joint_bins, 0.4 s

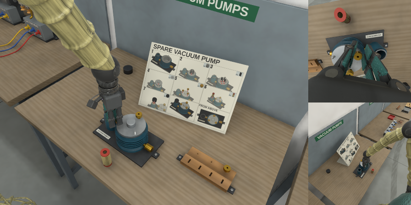R joints 152 11 -2 124 -21 -29 36, 597 -293 1017, -1 -1 -100, 42 91 -1, 24. Torso joints 676. Base. Camera 237 -739 1653, 58 42 -70, 60 -80 2

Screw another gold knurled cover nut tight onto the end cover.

128 128 128 128 128 128 128 89 128 128 128 128
